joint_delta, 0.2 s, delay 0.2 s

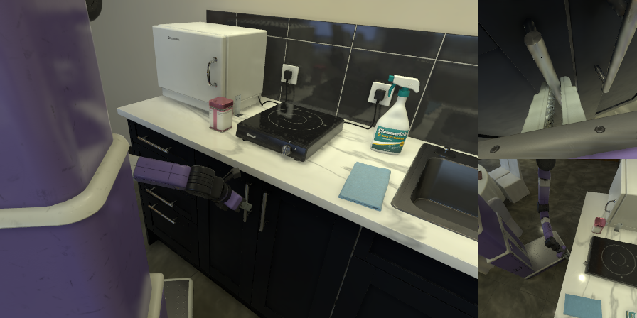R joints 25 -15 78 87 55 -57 -63, 225 -468 745, 40 -59 -70, -83 -56 0, 12. Torso joints 553. Camera -555 -326 1398, 85 -12 -51, -12 -99 4

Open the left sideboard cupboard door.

R582477425525510513513488
